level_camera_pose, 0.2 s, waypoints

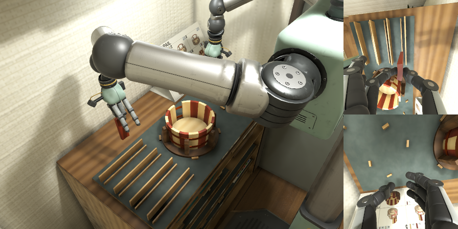R 166 752 1119, 0 100 0, -69 0 -72, 24, tips 0 -22 145, 23 20 146, 0 20 146, -23 20 146. L -235 688 730, 7 99 -9, -68 11 72, 6, tips 0 12 144, 23 -80 144, 0 -12 146, -23 -86 142. Base. Camera 951, -4 68 73, 100 5 0
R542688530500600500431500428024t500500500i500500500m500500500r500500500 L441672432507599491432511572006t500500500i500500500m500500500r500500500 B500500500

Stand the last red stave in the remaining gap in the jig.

L451671443507599491436511576000t500489496i500502501m500517492r500501501
